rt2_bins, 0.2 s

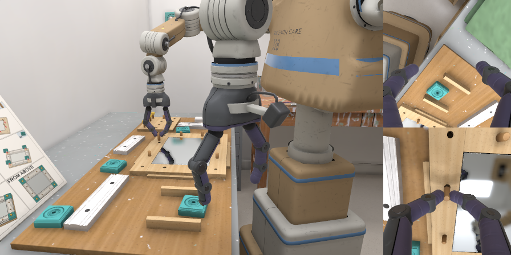R 447 -225 67, 0 0 -100, -96 29 0, 5, tips 0 -11 145, 0 10 146. L 356 349 170, 0 0 -100, 91 41 0, 80, tips 0 48 146, 0 -48 146. Base. Camera 465 691 374, -14 -94 -30, -99 16 -3

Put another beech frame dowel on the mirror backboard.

0 128 127 124 128 128 128 255 128 128 128 128 128 128 128 128 128 128 128 128 93 128 128 128 128 128 128 128 128 128
